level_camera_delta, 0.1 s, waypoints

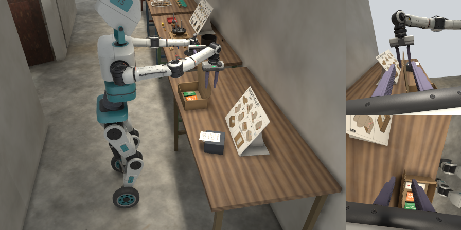R 234 1020 1690, -4 100 -1, -99 -4 -16, 45. L 194 937 1926, 18 1 -98, -98 -5 -18, 44. Base. Camera 2039, -1 60 80, 100 1 0

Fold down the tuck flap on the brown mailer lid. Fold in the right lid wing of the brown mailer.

R500502500500500500496 L502499499499500500496 B500500500
